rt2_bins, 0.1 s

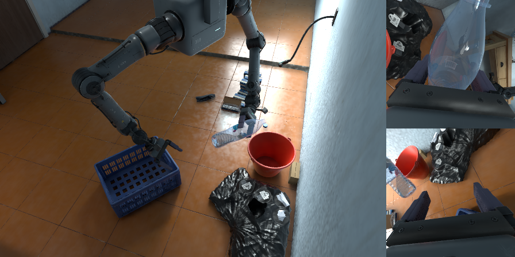R 222 -400 332, 65 39 -65, 24 -92 -31, 94. L 368 -28 338, 44 -88 -16, -42 -36 83, 81. Base. Camera 858 -850 1398, -49 46 -74, 72 70 -5

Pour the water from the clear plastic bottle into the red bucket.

0 128 128 128 128 128 128 0 127 127 121 121 137 129 48 128 128 128
